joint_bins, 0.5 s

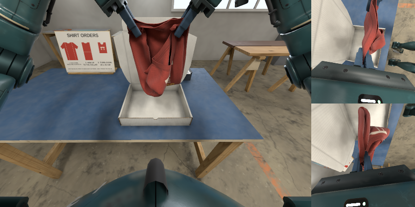R joints 102 25 -52 79 -85 101 -34, 507 -72 375, 27 47 -84, -95 0 -31, 7. L joints 102 22 -50 78 -86 102 -33, 506 59 375, 26 -48 -84, -96 0 -30, 6. Torso joints 289. Base. Head 0 42. Camera 113 0 424, 74 0 -67, 0 -100 0

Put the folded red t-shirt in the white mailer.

124 130 128 138 131 128 136 10 128 136 120 139 138 123 134 10 127 128 128 128 128 128
